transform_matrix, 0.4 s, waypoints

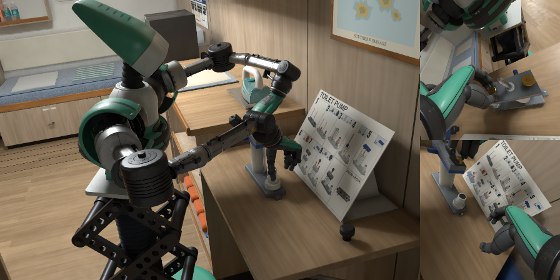R 489 -140 974, 0 0 -100, 65 76 0, 58, tips 15 10 124, 24 83 125, 6 83 125, -10 40 66, -21 39 59. L 440 93 990, 0 0 -100, 83 55 0, 14, tips 20 -31 124, 25 -61 125, 5 -60 125, -10 -43 56, -22 -41 51. Base. Camera 434 -1132 1550, -13 90 -42, 99 9 -10
right matrix: -0.764 0.646 0.003 0.489 0.646 0.764 0.003 -0.140 0.000 0.004 -1.000 0.974; gripper: 0.058; thumb: 0.015 0.010 0.124; index: 0.024 0.083 0.125; middle: 0.006 0.083 0.125; ring: -0.010 0.040 0.066; little: -0.021 0.039 0.059
left matrix: -0.551 0.835 -0.004 0.440 0.835 0.551 -0.003 0.093 0.000 -0.004 -1.000 0.990; gripper: 0.014; thumb: 0.020 -0.031 0.124; index: 0.025 -0.061 0.125; middle: 0.005 -0.060 0.125; ring: -0.010 -0.043 0.056; little: -0.022 -0.041 0.051
base: 0.000 0.000 0.000

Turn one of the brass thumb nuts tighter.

right matrix: -0.764 0.646 0.003 0.489 0.646 0.764 0.003 -0.139 -0.001 0.004 -1.000 0.974; index: 0.023 0.083 0.125; little: -0.021 0.039 0.060
left matrix: -0.577 0.817 -0.007 0.440 0.817 0.577 -0.003 0.093 0.001 -0.007 -1.000 0.990; gripper: 0.000; thumb: 0.008 -0.061 0.110; index: 0.022 -0.046 0.119; middle: 0.005 -0.047 0.119; ring: -0.010 -0.042 0.056; little: -0.021 -0.041 0.051
